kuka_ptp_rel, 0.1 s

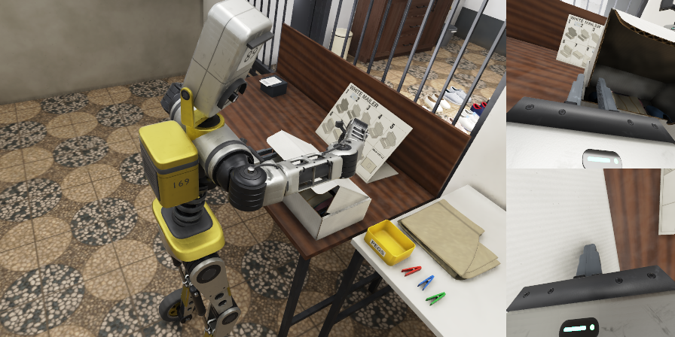R joints 87 4 -105 43 114 -67 -55, 582 1 959, 1 31 -95, 100 -2 0, 0. L joints 53 45 -119 116 -52 -95 123, 418 185 928, 100 2 -2, 2 -100 5, 25. Torso joints 480. Base. Camera -298 -746 1824, 43 63 -64, 86 -50 8

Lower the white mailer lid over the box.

R: GRIP(0.3)
L: PTP_REL {A1 -0.97, A2 0.42, A3 0.37, A4 0.67, A5 -0.91, A6 -0.30, A7 -0.57}
